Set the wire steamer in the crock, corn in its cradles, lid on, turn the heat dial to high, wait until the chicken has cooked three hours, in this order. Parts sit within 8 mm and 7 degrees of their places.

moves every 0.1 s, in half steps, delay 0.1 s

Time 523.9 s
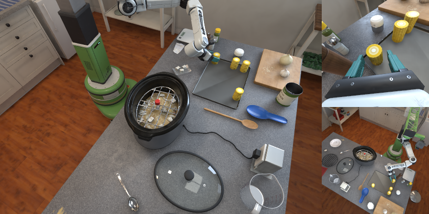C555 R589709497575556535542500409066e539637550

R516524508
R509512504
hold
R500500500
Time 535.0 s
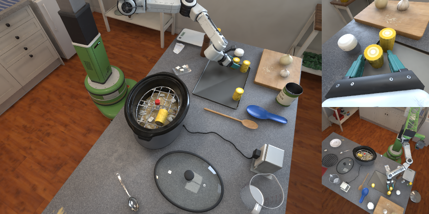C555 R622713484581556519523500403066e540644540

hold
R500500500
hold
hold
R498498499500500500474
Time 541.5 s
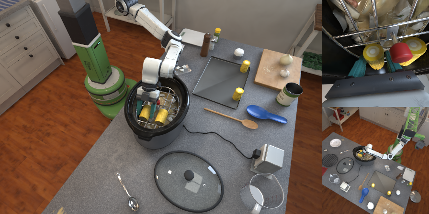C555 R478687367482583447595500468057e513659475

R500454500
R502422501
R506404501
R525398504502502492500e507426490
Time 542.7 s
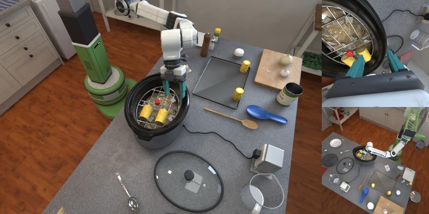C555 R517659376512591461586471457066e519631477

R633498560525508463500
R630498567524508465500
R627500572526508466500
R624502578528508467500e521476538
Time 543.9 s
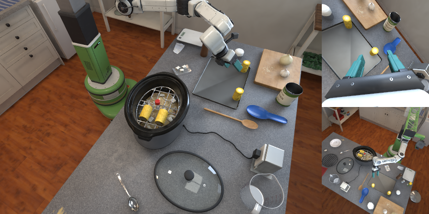C555 R591664423566575503548461422066e533622503

R581542605534508481500
R575550605533506483500
R571556605532506485500e513522551
R564566601531506487500e511522541
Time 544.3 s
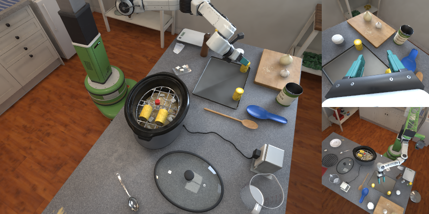C555 R609672445576562516539476411066e537626514

R556572597530506488500
R546580583525506490500
R535582569521506493500
R521570544513504496500
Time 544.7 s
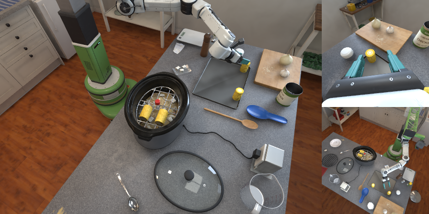C555 R623689467583549526533494406066e539632522

R509550522
R503526508503500499500
hold
hold
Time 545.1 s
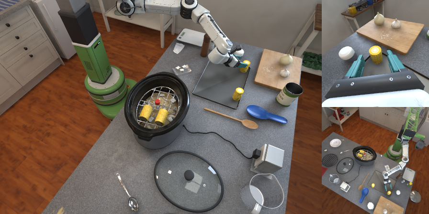C555 R626700474585546528531500405066e539639524

hold
R500498500
R507508504
R519522507
R533540510
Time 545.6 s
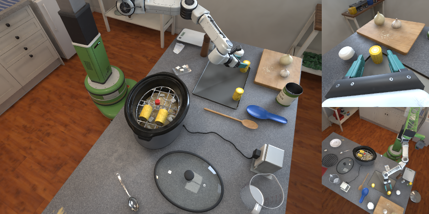C555 R627701474585545528531500405066e539639523

R543552512
R544552515
R535542511
R521526506
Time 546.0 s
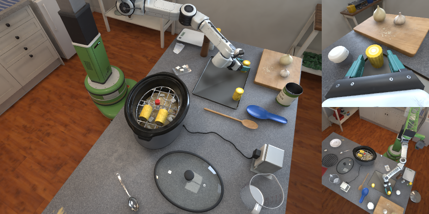C555 R635711476585545528531501405066e538648518

R510512503
hold
hold
hold
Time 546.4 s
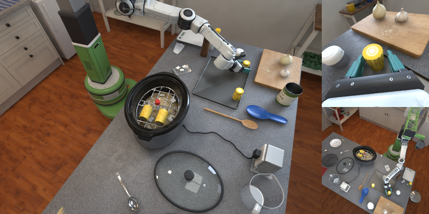C555 R638714477585545528531500405066e536651515

R499498502500500500474
hold
hold
hold
hold
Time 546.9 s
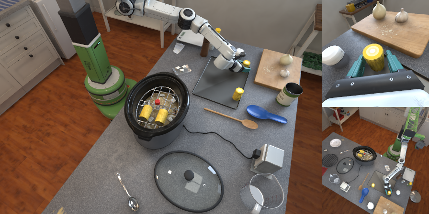C555 R638714477585545528531500405057e536651516

hold
hold
hold
R500488500
R500470500
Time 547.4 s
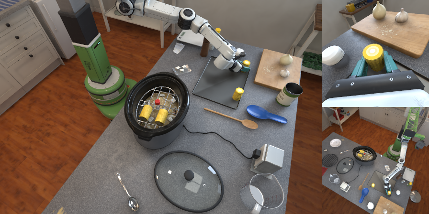C555 R638714477585546528531500405045e536651516

R501440498e509458513
R499414497498498499500
R490394484495498502500
R475388465488496505500
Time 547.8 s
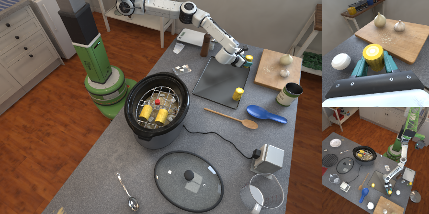C555 R638700477585546528532499405045e538643519

R462394443480494508500
R448408425475492510500
R438422413473490513500e490452466
R428432406470490514500e489456459
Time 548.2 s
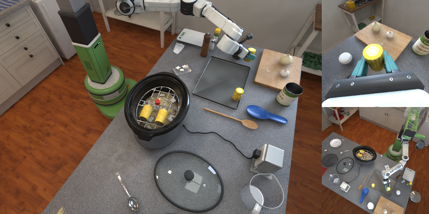C555 R629680464580555524536488408045e539631520

R422442405470490516500
R418450405468490520500
R411458404467488521500
R408464407467488521500
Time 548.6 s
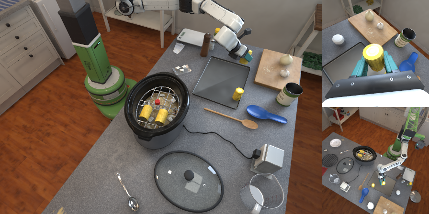C555 R612668444570569516546473415045e536624511

R402470409467488521500e485486463
R397472411468488524500e484486461
R391476414469488527500e485492463
R387480417470488530500e485500463
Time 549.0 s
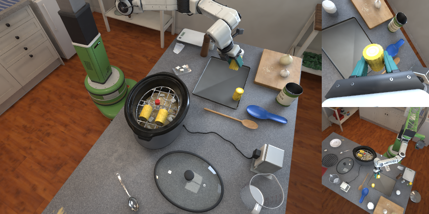C555 R594663428559581505556464426045e533621503

R385484422469488531500e488506470
R381488425471488532500e488510470
R378492430471488532500e492516476
R374494435471488535500e493522479
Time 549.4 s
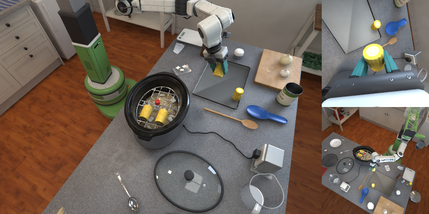C555 R567659409537592489572463442045e530621496

R371494440472486538500e494526481
R368498446474486538500e495534484
R366500451476488539500e496540487
R363500456478488540500e494546481
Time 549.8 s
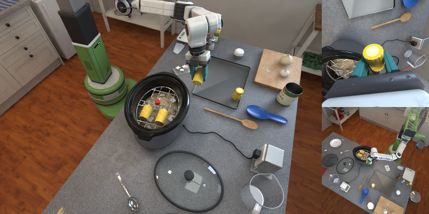C555 R539658397514595473586475456045e529627492

R373508463479488538500e496552489
R389526471483488534500
R413550481487492530500
R435572488491494522500
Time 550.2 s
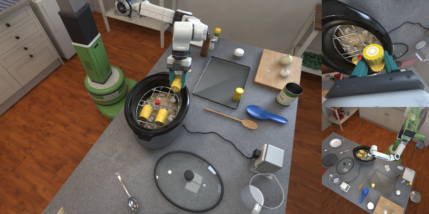C555 R514662390492591460594493466045e528637490

R461580494494496513500
R481566497497498505500
R494540499
hold
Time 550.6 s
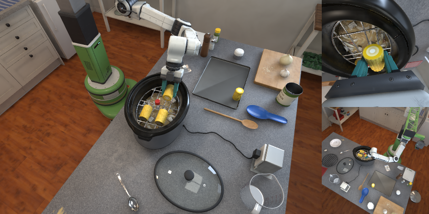C555 R507676389486589457595500468045e527651491

R499502502
hold
hold
R498512499
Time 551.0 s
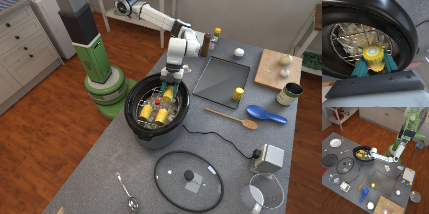C555 R507677389486589457595500468045e527653491

R498528499499502502500
R498536499e498518508
R500536500
R500530500
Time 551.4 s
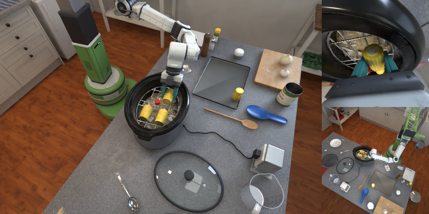C555 R506683389485589457595500467045e526656492

R500524500500500500512
R500510500
hold
hold
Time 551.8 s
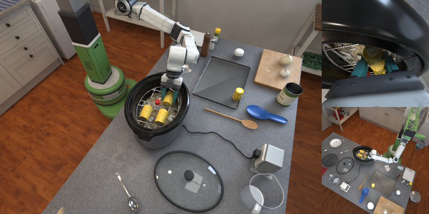C555 R506687389485589457594500467051e526658493

hold
R499500502
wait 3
R500480500
R500458500
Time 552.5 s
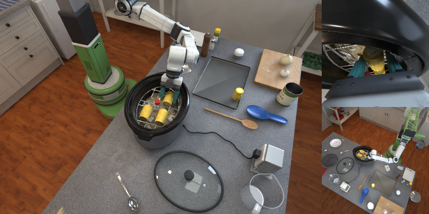C555 R506687389485589457594500467057e526658493

R500430500
R504412502502500496500
R517404502504504488500e505424485
R537410503505510480500
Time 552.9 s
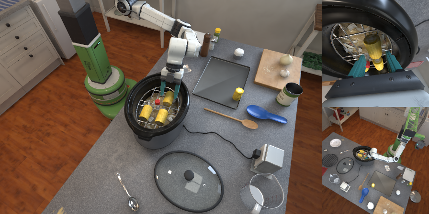C555 R507675389485589457595500467057e527651491

R560434505511516470500
R573456510516522463509
R581478512518524460500
R587492514519522458500
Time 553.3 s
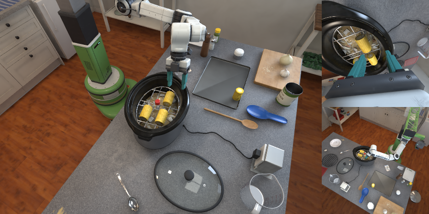C555 R516661390497593463590487459057e527635488

R588500517519522458500
R585498518519524458500e499460506
R586498521521524459500
R587496523522522460500
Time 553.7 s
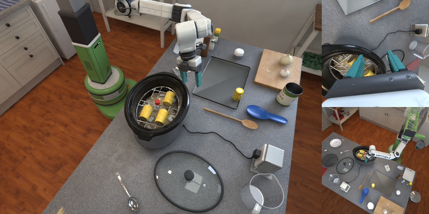C555 R536659393522594475572467439066e526626487

R586496525522522460500
R585496527524522461500
R584498529524524461500
R584502529526524462500
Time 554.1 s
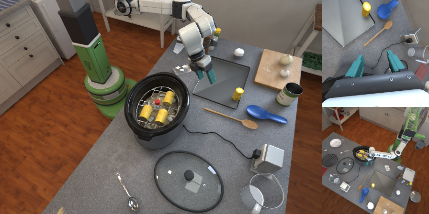C555 R554659398546588485550461423066e526621489

R584508533525522463500e510488521
R582516532527522464500
R584530538529522465500
R581544538529524465500
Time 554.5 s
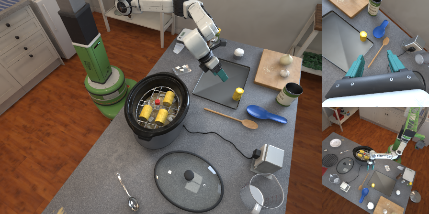C555 R572660404566575491525466409066e528619493

R581560540529524465500
R578576541529522468500
R571590538528520471500e512536517
R560600532524518474500
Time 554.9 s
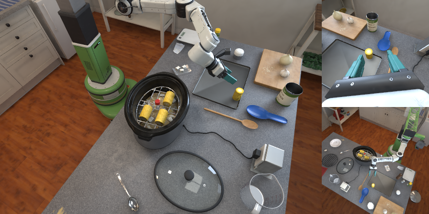C555 R589673413581558493503483401066e532624498

R545600527519514480500
R530596520513510487500
R517574511506506492500
R506552505
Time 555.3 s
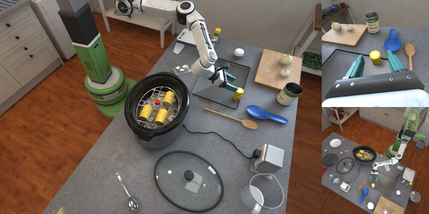C555 R600693418588547491491498400066e533635499

R501524503501500498500
hold
R500498500
hold
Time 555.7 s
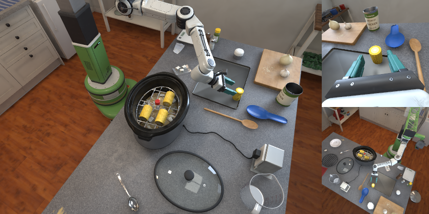C555 R601701419589545491490500401066e532639498

hold
R514514498
R529532496
R540550496
R545554496
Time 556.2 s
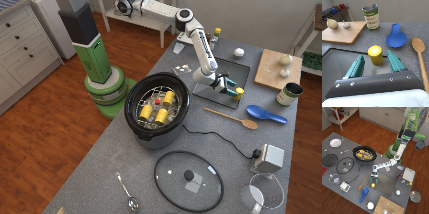C555 R605705418589545491490500400066e531642497

R539546497
R528534498
R514516498500502500500
hold
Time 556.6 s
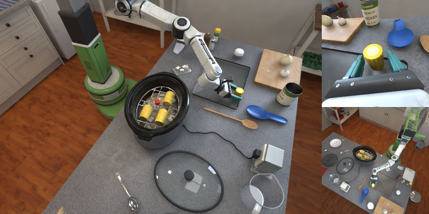C555 R612714418589545491490500400066e527650491

R500498500
hold
R500500500
R500500500500500500474
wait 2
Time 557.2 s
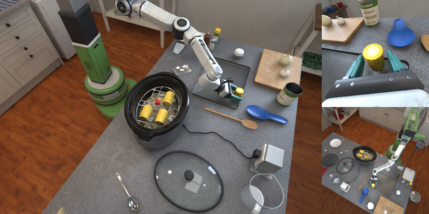C555 R613714418589545491489500401066e527651491

hold
hold
hold
hold
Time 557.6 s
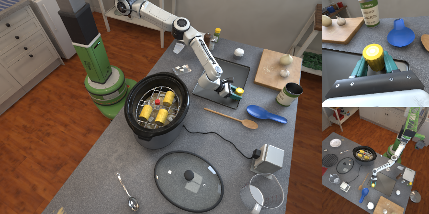C555 R613714418589545491489500401046e527651491

hold
R500488500
R500470500
R500440500e514458512
R498412499499498502500
R487390494496496504500
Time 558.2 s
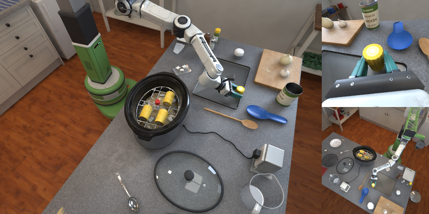C555 R612708418589545490489500401046e528647492

R471380486491494509500
R452382476485490513500
R435392465479486516500e496434496
R418406459475484523500
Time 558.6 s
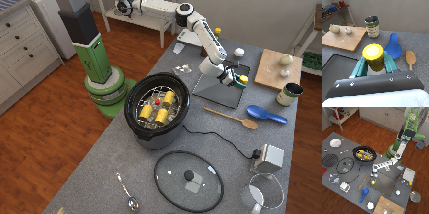C555 R608688416587549491493495400046e531633496

R402420455470480528500
R391434454469478531500
R385444454468478533500
R383454457469476536500
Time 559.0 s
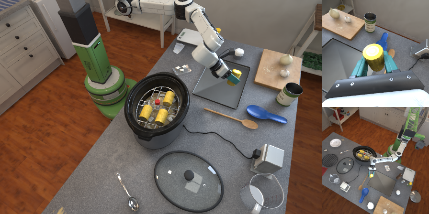C555 R587668406577563491510474404046e529623493

R381464461470476538500e483482476
R380474467470476538500e487488480
R378482471471476539500e490498484
R379490473473476540500e493508487
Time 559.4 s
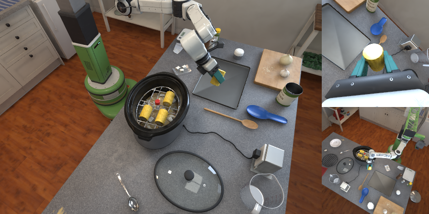C555 R563659398560579486534459415046e526619489

R379496478475476541500e496514491
R379500482474476543500
R380502485476476544500
R382504490478476545500
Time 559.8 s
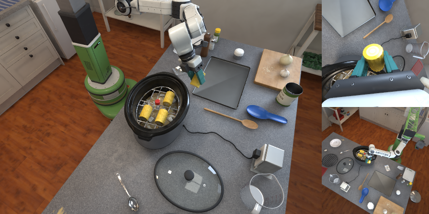C555 R538658394538590479559458431046e525622487

R382504495479476546500
R385502498479476546500e505542503
R386502501482476545500e504544502
R392510506485476544500e505554507
